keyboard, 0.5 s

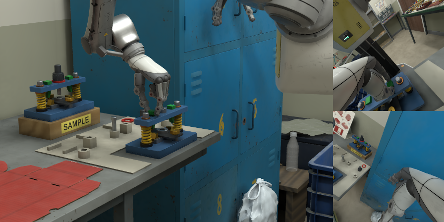R 210 154 1771, 7 99 -14, -84 14 52, 104, tips 9 -10 133, 25 112 135, 7 113 135, -11 113 131. L -40 357 1418, 3 100 -1, -85 3 53, 5, tips 16 -36 133, 17 -64 136, 7 -48 68, -11 -47 60. Camera 466, 0 25 97, 100 1 0

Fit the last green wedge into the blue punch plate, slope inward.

L> thumb -2 13 4 index -3 -15 5
